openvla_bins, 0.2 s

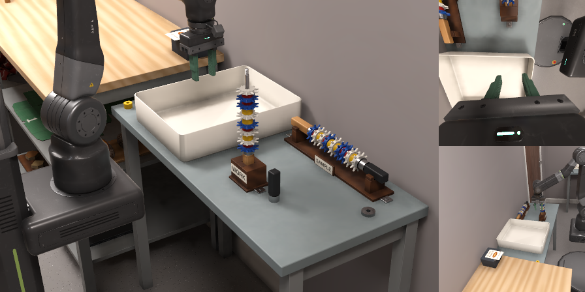R -42 -195 1867, 4 88 48, -81 31 -50, 44. Base. Camera 979, -4 -87 -49

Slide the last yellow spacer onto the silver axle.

106 122 158 129 124 127 102 128 128 128
